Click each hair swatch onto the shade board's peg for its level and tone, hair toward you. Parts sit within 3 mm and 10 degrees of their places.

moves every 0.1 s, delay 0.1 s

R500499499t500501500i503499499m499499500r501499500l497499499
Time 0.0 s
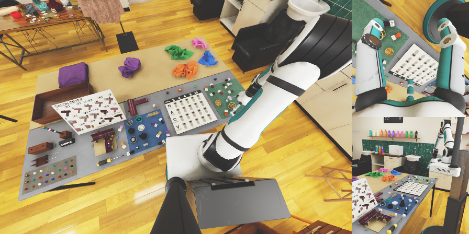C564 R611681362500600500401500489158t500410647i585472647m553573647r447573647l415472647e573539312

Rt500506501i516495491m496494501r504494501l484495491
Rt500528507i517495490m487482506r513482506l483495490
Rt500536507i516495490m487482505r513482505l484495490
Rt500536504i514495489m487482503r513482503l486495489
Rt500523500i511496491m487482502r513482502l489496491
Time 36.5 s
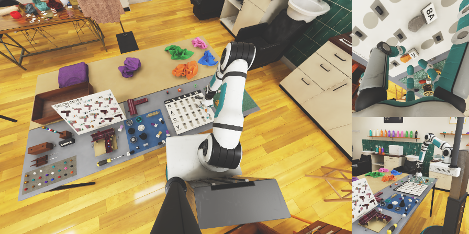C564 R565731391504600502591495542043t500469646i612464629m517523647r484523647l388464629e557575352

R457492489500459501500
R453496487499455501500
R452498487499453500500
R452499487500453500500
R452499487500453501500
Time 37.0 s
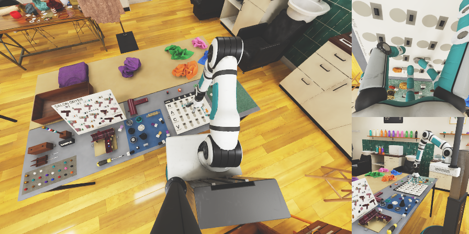C564 R541728385501600503533497594043t500469646i612463629m517523647r483523647l388464629e543569350

R452499488499453501500
R452499487499453500500
R452500487499453500500
R452499487499453500500
R452499487499453500500
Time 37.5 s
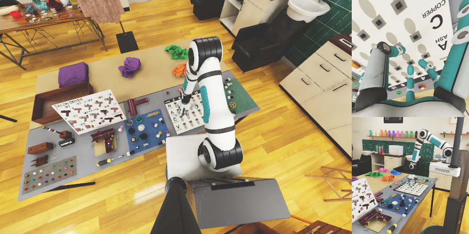C564 R514728378499600502447498585043t500469646i612463629m517523647r483523647l388464629e525568348

R452499488500453500500
R453499488500453500500
R452499487500453500500
R452499487499453500500
R452500487499453500500
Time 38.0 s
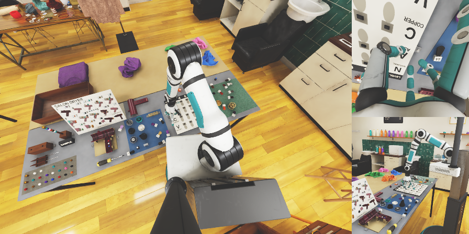C564 R491728372500600501402499521043t500469646i612464629m517523647r483523647l388464629e507570341

R454501488500455500500
R461502489500461501500
R469503491500469501500
R480505494500479500500
R488505496500488500500
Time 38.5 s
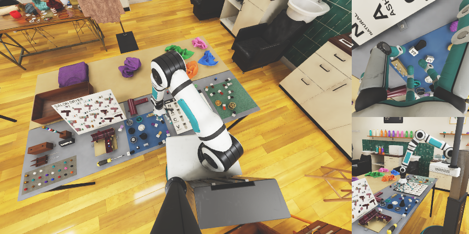C564 R467730366500600500417500444043t500469646i612464629m517523647r483523647l388464629e494573335

R495503498500495501500
hold
hold
hold
hold
hold
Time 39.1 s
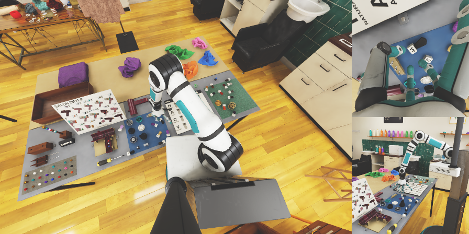C564 R464731366500600500421500438043t500469646i612464629m517523647r483523647l388464629e492575334

hold
R502499500
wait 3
R503507495501499500500
R504516492
R504520492500499500500
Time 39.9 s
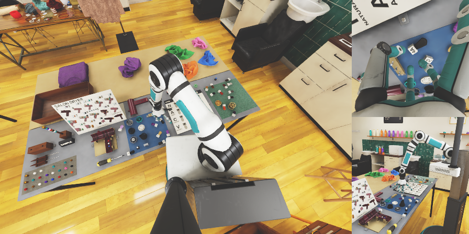C564 R465733365500600500422500438043t500469646i612464629m517523647r483523647l388464629e492576335

R502519495
R502515497
R501511499
R501506499
R501503499
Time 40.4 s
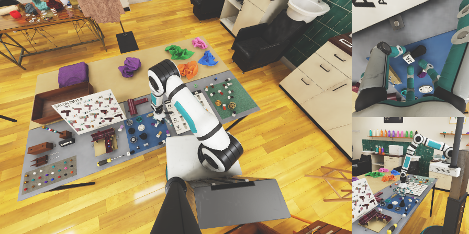C564 R466742363500600500422500437043t500469646i612464629m517523647r483523647l388464629e489584336

hold
hold
hold
Rt500513503m495492501r505492501
Rt500518499m491488496r508488496
Rt500521496m491487495r509487495
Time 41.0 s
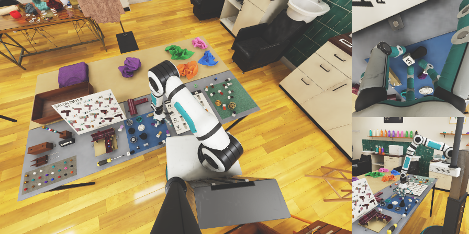C564 R466743363500600500422500437040t500471647i612464629m516522647r484522647l388464629e489585337

Rt500527488m490486492r511485492
Rt500527486m490485491r511484490
Rt500528484m490484489
Rr510481488
hold
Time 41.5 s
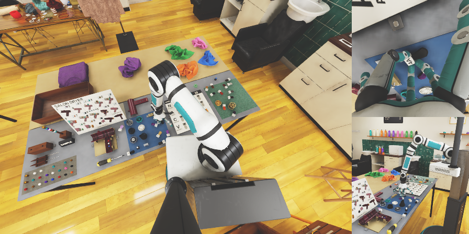C564 R466743363500600500422500437023t500484648i612464629m510517646r489519647l388464629e489584337

hold
R501493499m491482488
R502486499
R504478500
R508473503500501500500
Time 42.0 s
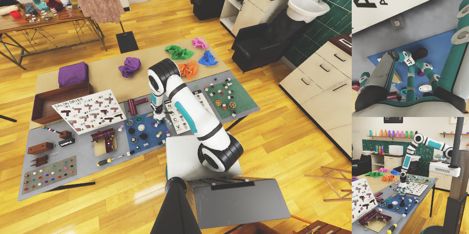C564 R466739363500600500422500437022t500485648i612464629m510517646r489519647l388464629e490582336

R521473511500502500500
R534477518500503500500
R546485524500505499500
R553493528500506499500
R555498530500506499500
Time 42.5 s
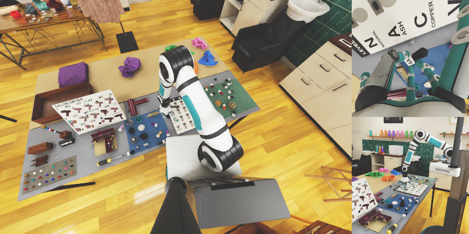C564 R482728372501600500419500442022t500485648i612464629m510517646r489519647l388464629e501571339

R555499530500506499500
R555499530500506499500
R554499529500505499500
R547501524500505499500
R537502519501504499500
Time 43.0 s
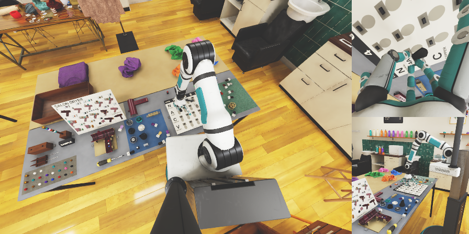C564 R511728389501600499413501451022t500485648i612463629m510517646r489519647l388463629e520572348

R525503512501503499500
R515503508
R507502503
hold
hold
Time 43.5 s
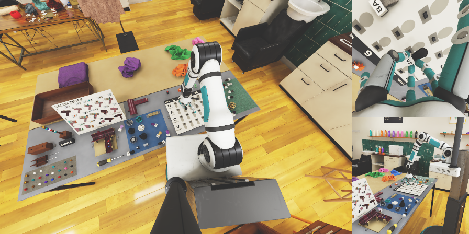C564 R520730394502600500411502454022t500485648i612464629m510517646r489519647l388464629e528575352

hold
hold
R501507499
R501514499
R501516499501501500500
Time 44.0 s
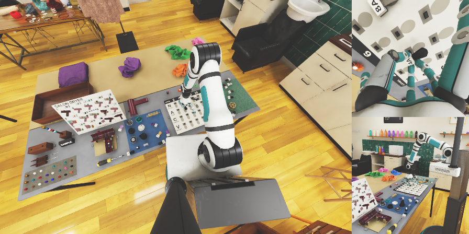C564 R520733394502600500411502454022t500485648i612464629m510517646r489519647l388464629e528576352

R501513499
R501510499
R501506499
R501505499
R501505500
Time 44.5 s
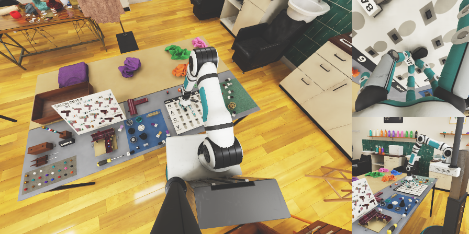C564 R520739394502600501411502455022t500485648i612464629m510517646r489519647l388464629e527582354

R501507499
R502510499
R502512499
R502515499
R502515499
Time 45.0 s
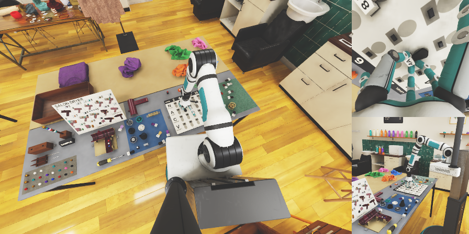C564 R520741395502600501411502455022t500485648i612464629m510517645r489520646l388464629e527584356

R502513499
R502507499
R502501499
R502498499
R502496499
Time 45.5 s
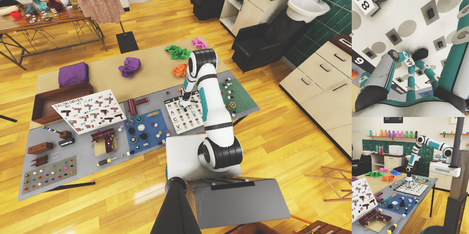C564 R520741395502600501411502455023t500485648i612464629m510518645r489520646l388464629e527584355

R502496499
R502496499
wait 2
Rt500497497m505507499r496506500
Rt500488498r494508500
Rt500488498m505507499r495507499
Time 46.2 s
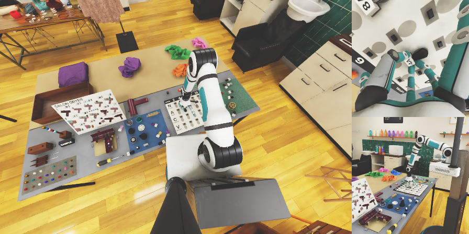C564 R521740394502600501411502455027t500484647i612464629m511519645r488522647l388464629e527583355

Rt500487497m506508500r495506500
Rt500489500m503502501r499499500
Rt500494501m502499502r500496500
Rt500498503m500497502r501495500
Rt500502501
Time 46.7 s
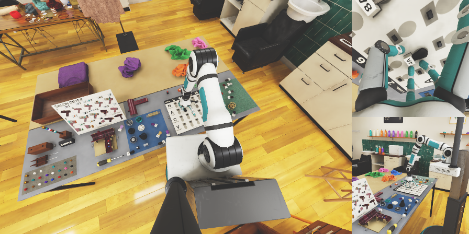C564 R520740394502600501411502455047t500467646i612464629m517525646r483525646l388464629e527583355

hold
Rt500501500r500499500
Rm500499500
hold
R501498499
R501493499
R501487499
R500478499
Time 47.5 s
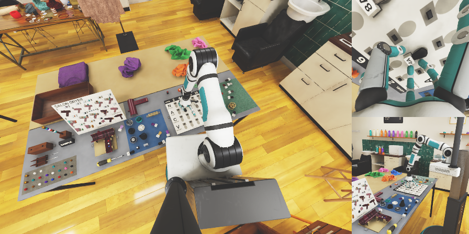C564 R520739394502600501411502455043t500469647i612464629m516523646r484523646l388464629e527582354

R498471497500499500500
R486473486500494500500
R473479474500490500500
R461488464499486500500
R455496459499483500500
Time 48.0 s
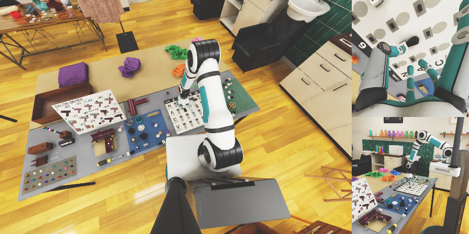C564 R514727388502600501415503448042t500469647i612464629m516523646r484523646l388463629e523570348

R453500457500482501500
R454500456500483501500
R454499456499483501500
R453499456499482501500
R453499456500482501500
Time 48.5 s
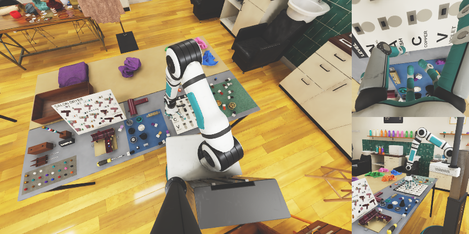C564 R489726366502600501435502424042t500469647i612464629m516523646r484523646l388463629e505566338

R453499457500483501500
R454499457499483501500
R454499456499482500500
R453499456499482501500
R453499456499483501500
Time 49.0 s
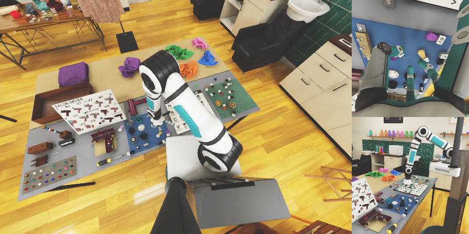C564 R463726342501600501464502407042t500469647i612464629m516523646r484523646l388463629e487566322

R454500457499483501500
R453499457500483501500
R453499457499483501500
R453499457499482501500
R454499457499482500500
